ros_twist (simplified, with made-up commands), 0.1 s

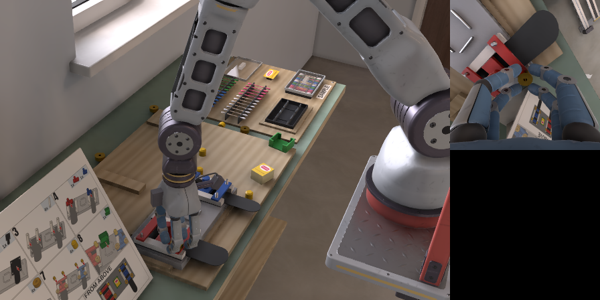R 648 200 75, 0 0 -100, -77 64 0, 10, tips 19 -12 147, 18 13 147, -18 13 146, -18 -13 146. Camera 245 1003 899, 30 -77 -56, -91 -40 6

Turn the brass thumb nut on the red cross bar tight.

twist: {linear: {x: -0.001, y: 0.003, z: -0.014}, angular: {x: -0.03, y: -0.01, z: 2.25}}
gripper: {position: 0.000}
thumb: {thumb_x: 0.000, thumb_y: 0.000, thumb_z: 0.000}
index: {index_x: 0.000, index_y: 0.000, index_z: 0.000}
middle: {middle_x: 0.000, middle_y: 0.000, middle_z: 0.000}
ring: {ring_x: 0.000, ring_y: 0.000, ring_z: 0.000}
